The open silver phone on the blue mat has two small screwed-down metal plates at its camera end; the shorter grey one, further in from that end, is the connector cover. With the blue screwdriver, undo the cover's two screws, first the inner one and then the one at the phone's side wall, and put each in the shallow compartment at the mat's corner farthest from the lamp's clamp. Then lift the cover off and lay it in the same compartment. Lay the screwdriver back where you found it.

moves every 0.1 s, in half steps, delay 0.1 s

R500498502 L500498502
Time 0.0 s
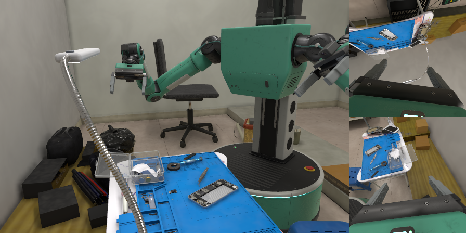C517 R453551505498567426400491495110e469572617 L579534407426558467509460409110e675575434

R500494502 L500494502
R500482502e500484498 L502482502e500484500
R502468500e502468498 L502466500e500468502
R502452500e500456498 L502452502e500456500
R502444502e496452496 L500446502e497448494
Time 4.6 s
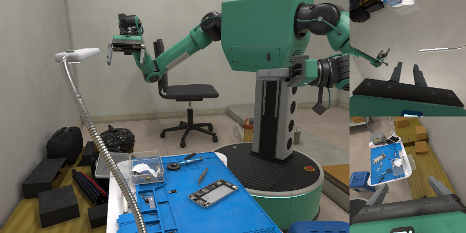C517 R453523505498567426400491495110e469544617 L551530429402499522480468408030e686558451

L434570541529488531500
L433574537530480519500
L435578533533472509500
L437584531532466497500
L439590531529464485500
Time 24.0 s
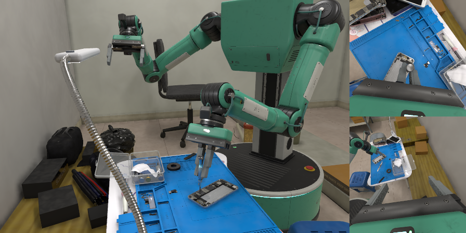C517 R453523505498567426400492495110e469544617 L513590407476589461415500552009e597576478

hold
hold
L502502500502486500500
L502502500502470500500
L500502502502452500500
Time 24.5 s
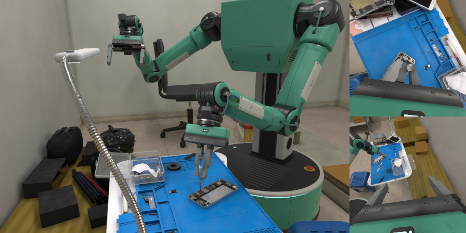C517 R453523505498567426400492495110e469544617 L513590407481589459409500541009e594575479

L500502502500442500500
L500502502500436502500
L502502502502436502500
L502502500502444502500e463472494
L502502500502458500500e480480478
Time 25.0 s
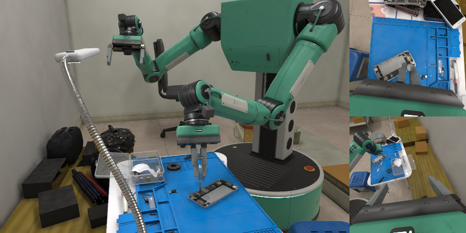C517 R453523505498567426400492495110e469544617 L513590407502589454400499495009e583570484

L504502500500476500500
hold
L502502502
hold
L502502500502498500500
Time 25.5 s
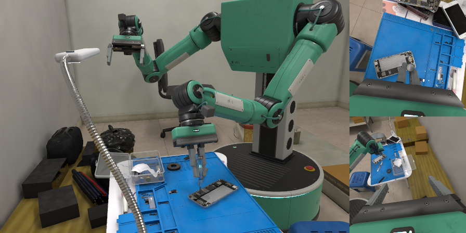C517 R453523505498567426400492495110e469544617 L513590407511589455403499476009e580568482

L502502500502486500500
L502502500502470500500
L502502500500454500500
L502502500502442502500
L502504502502434502500
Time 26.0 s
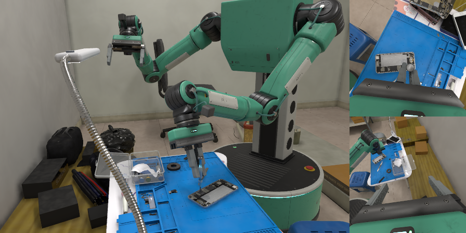C517 R453523505498567426400492495110e469544617 L513590407519589459410500457009e576564481

L502504502502436502500
L502504502500446500500
L502502500500460502500
L502502500500476502500
hold
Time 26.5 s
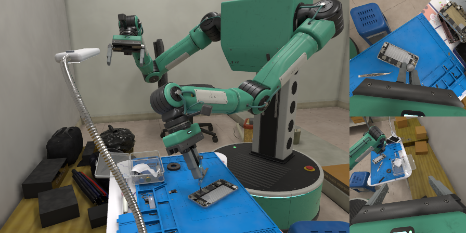C517 R453523505498567426400492495110e469544617 L513590407537589474443499418009e566553477

hold
hold
L502496502
L500488502502506500500
L500486500500526500500
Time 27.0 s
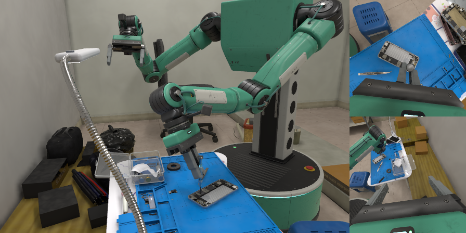C517 R453523505498567426400492495110e469544617 L513590407537589474444499417009e566552477

L502488500500552500500
L504496500500582500500e556562516
L502498500498606500500
L504500500498616500500
L502500500498618498500
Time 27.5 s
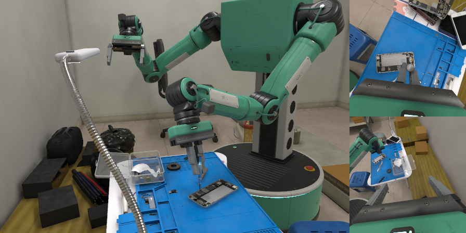C517 R453523505498567426400492495110e469544617 L513588407514589457405499468009e576564481

L502498498498618498500e589548471
L502500500498618498500
L504500500500618500500
L502500500500618500500
L502498498500618500500
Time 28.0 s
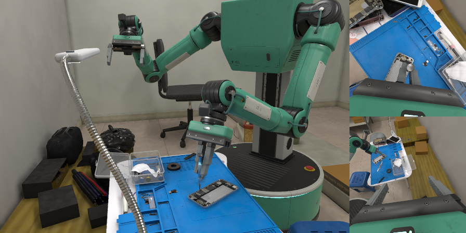C517 R453523505498567426400492495110e469544617 L513588408470589466426500567009e599576474

L502498498500618498500
L502498496500618498500
L502498498500618500500
L504498496500618500500
L502498496500618500500e468430427
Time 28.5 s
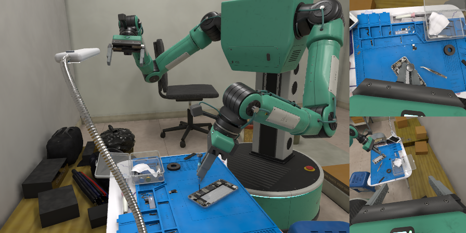C517 R453523505498567426400492495110e469544617 L513589408456589510522501597009e611569453

L502498496500618500500
L500498500498614500500
L502496498498596500500
L502496500498574500500
L502498500498542500500
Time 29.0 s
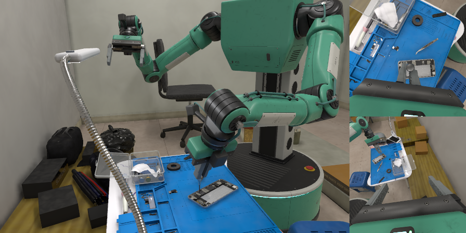C517 R453523505498567426400492495110e469544617 L513589407483589542593500538009e600550438

hold
hold
L502498502500500500500
hold
L502500500
L504502500
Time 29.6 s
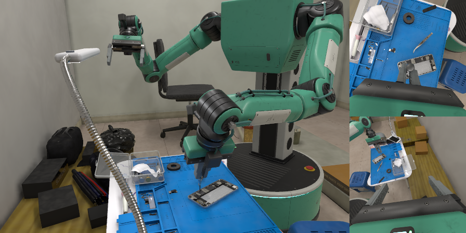C517 R453523505498567426400492495110e469544617 L513589407488589543597500526009e596546436

L504504500
L502504500
hold
L502502502
L502502502
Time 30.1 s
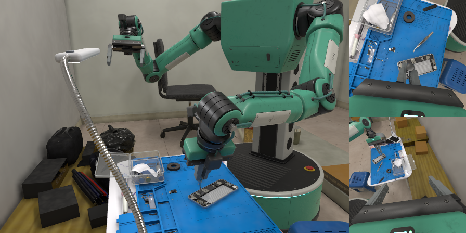C517 R453523505498567426400492495110e469544617 L514590407488589543597500526009e596546436

hold
hold
L502502500500486500500
L502502500500470500500
L502502502500454500500
L502502502500444500500
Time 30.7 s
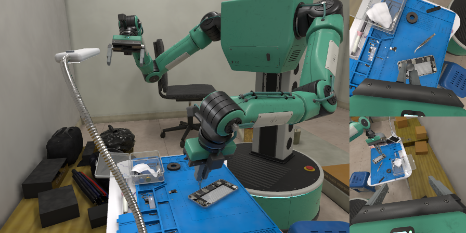C517 R453523505498567426400492495110e469544617 L513590407484589542594500535009e598548437

L504502502502438500500
L504502502502438502500
L502502502502448500500
L502502500500460500500
L500502500500478500500
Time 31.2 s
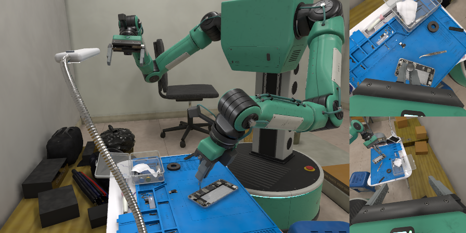C517 R453523505498567426400492495110e469544617 L514590407465589529565500576009e607559442

hold
L502502502500498500500
hold
hold
hold
